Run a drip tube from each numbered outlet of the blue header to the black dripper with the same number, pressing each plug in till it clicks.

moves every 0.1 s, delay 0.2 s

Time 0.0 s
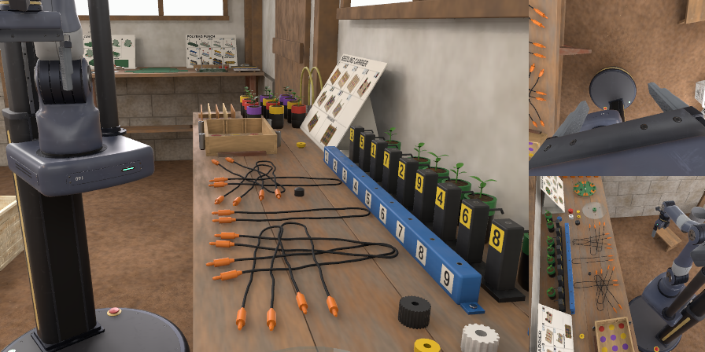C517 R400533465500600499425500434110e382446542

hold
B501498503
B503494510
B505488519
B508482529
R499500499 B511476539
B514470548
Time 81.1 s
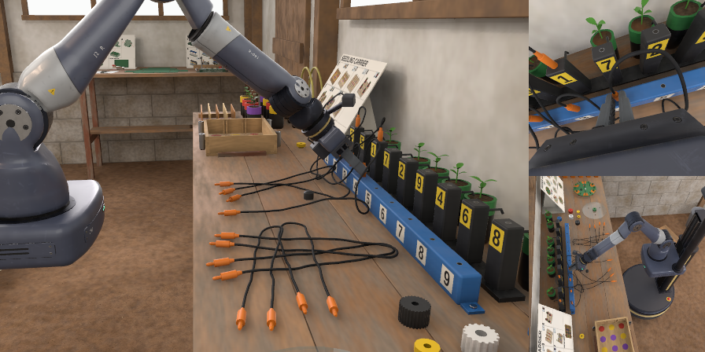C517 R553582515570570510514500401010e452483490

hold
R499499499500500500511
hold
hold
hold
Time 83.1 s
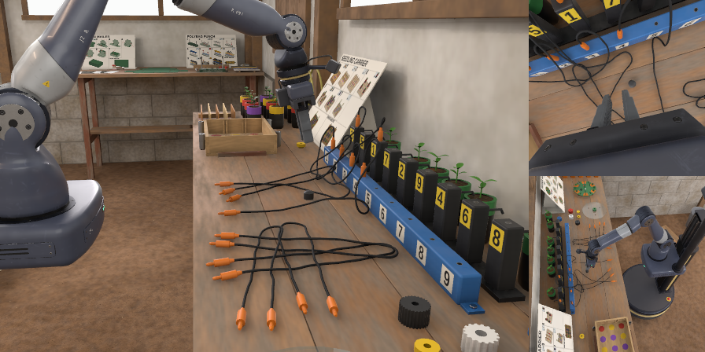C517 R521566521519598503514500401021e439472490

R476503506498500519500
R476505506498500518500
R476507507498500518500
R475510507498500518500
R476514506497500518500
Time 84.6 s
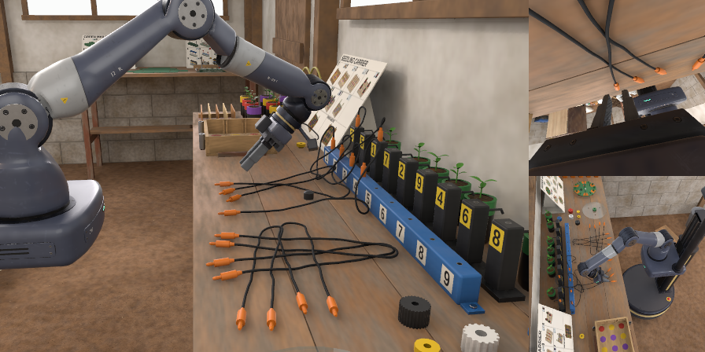C517 R486585532432573490514500401021e460500505

hold
hold
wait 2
R492502497501502500500
R484506496501504500500
R479508495500504500500
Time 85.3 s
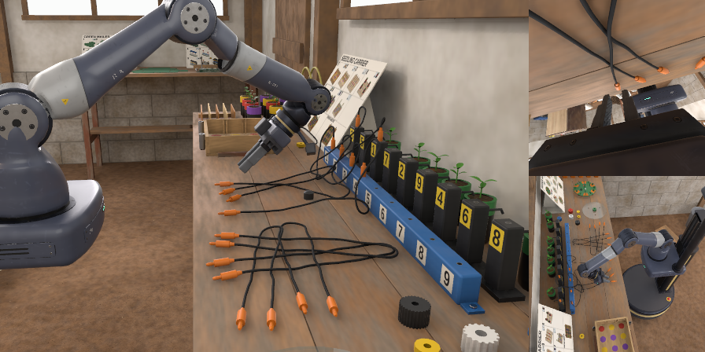C517 R485586532430571490514500401021e460502506

R479511496500504500500
R486511497500503500500
R493510498
R497509499
R499507499
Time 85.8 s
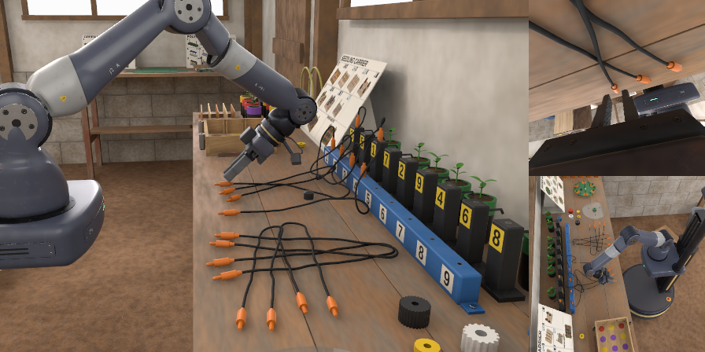C517 R476591531429571495508500400021e458497504

R500504499
R500502499
hold
hold
R499500499500500499479
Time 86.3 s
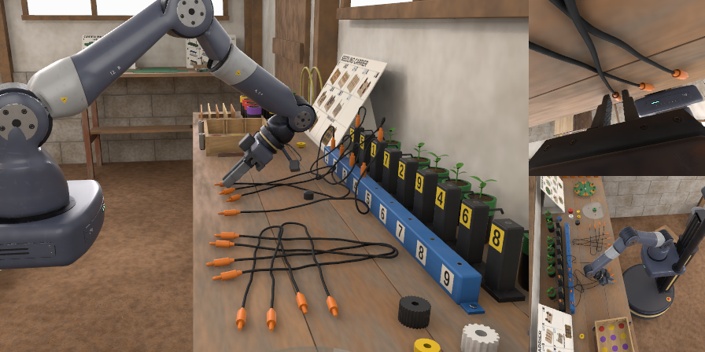C517 R475595531429570495507500400021e459499505

hold
hold
hold
hold
hold
hold
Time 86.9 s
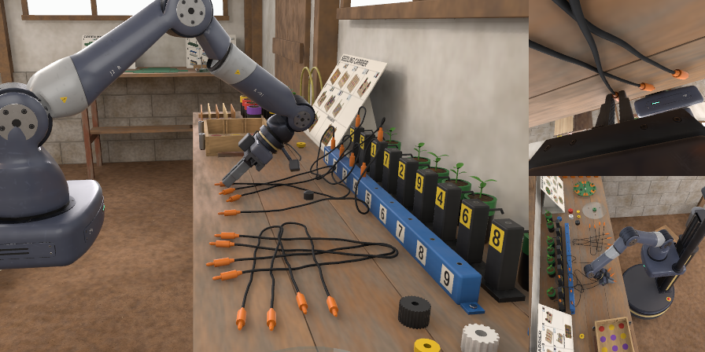C517 R475595531430571495507500400011e459499505

hold
R499486499500500496500
R499470499501500491500
R500457499501500488500
R503452498501500486500
R512452498501500484500
R522455497501499483500
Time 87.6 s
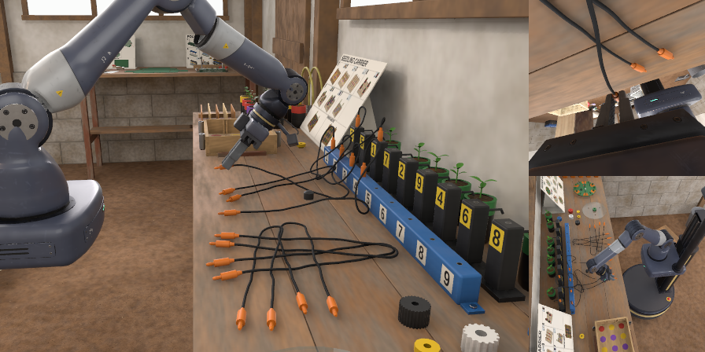C517 R476582531440580496507500400011e452488502

R533462496501499484500
R540467494501499484500
R545472494501499484500
R547474494502499483500
R549476493502499483500
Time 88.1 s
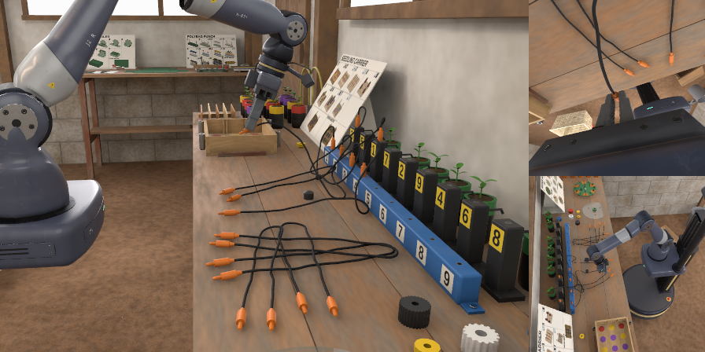C517 R492560529468595497509500400011e441475496

R549477492501499484500
R549480490501499483500
R549481488502499482500
R549483486502499482500
R548487484502499482500
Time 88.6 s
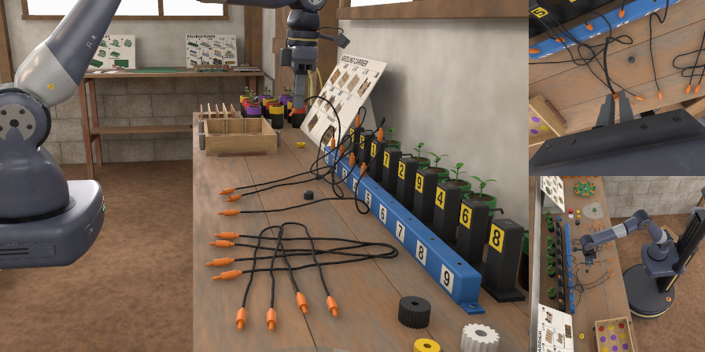C517 R520548525498600500510500401011e443476493

R547490482502499481500
R545492480502499481500
R544496477502499481500
R543499476503499481500
R541500475503499481500
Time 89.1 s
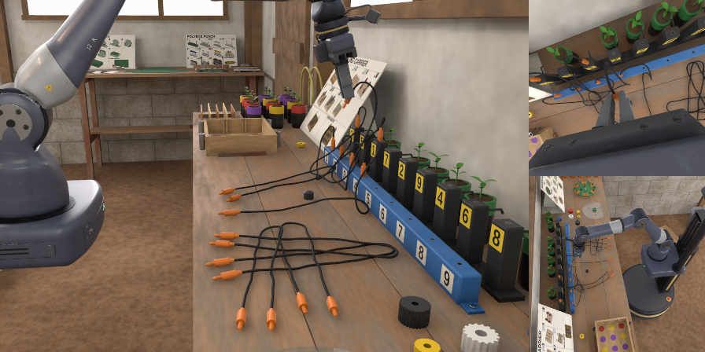C517 R546541516531595504512500401011e447477489

R540502475502499482500
R535512476502499483500
R530523476503499484500
R519530481502500487500
R508533486501500492500
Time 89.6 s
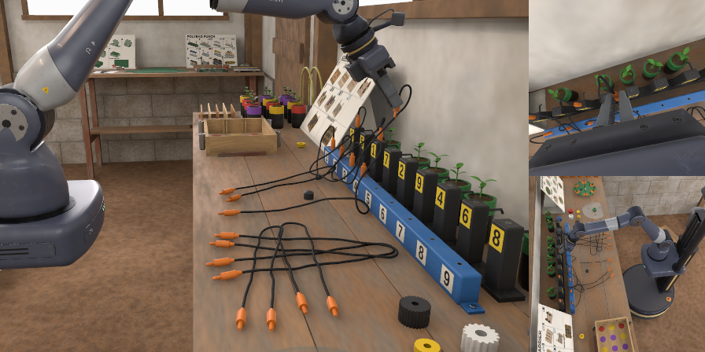C517 R568545503560580508514500401011e451480483

R502531490501500495500
R501524492501500496500
R500515495
R499508497500500499500
R499503498
